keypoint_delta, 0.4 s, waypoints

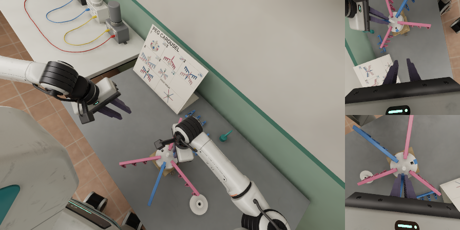R 115 680 200, 3 100 2, -18 -2 98, 11. L -103 552 305, 42 89 19, -77 46 -44, 30. Base. Camera 832, 13 86 49, 99 -14 0

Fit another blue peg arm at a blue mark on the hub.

R500509500503500486497500515 L500500500 B500500500
